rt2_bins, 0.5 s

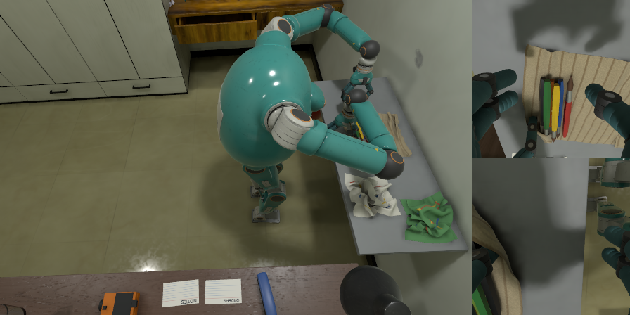R 306 -27 851, -1 0 -100, -100 -1 1, 100, tips 0 -59 146, 12 58 146, -12 58 147. L 394 120 917, 1 -22 -97, 100 1 1, 65, tips 0 42 146, 12 -41 146, -12 -40 146. Base. Camera -124 -741 1840, -3 53 -85, 100 -2 -5

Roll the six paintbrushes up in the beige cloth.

0 125 109 128 128 128 128 53 128 128 128 128 128 128 128 128 128 128 128 128 128 128 128 123 128 128 128 128 128 128 128 128 128 128 128 128
